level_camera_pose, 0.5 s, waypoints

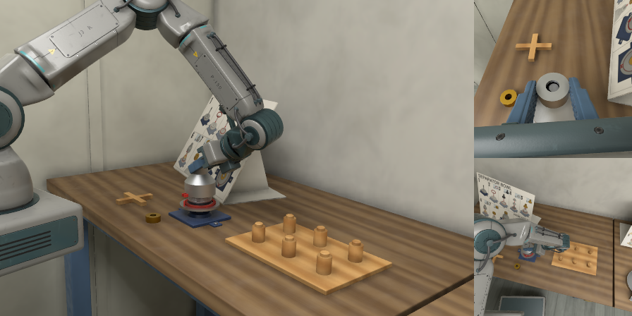R -77 273 1112, -58 52 63, 72 -2 69, 38. Base. Camera 1201, 1 22 98, 100 -3 0
R481568528442552563572498569038 B500500500

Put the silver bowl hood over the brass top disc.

R481573528441552563572498569029
